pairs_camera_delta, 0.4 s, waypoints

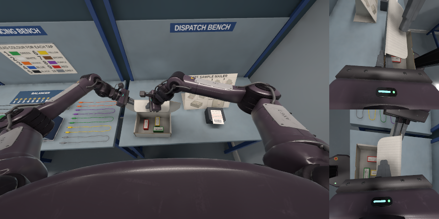R -103 -16 668, -52 30 80, -11 -95 29, 0. L -180 -38 723, 77 34 54, 1 84 -54, 3. Base. Camera 791, 0 -53 -85

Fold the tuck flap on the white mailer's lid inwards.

R: position x=+48 y=-27 z=-50 rotation rx=+0.0 ry=+0.7 rz=+1.2 grip=+40 | L: position x=-4 y=-3 z=-1 rotation rx=-0.4 ry=-0.5 rz=-0.8 grip=+23 | base forward=+0 left=+0 turn_left=+0.0
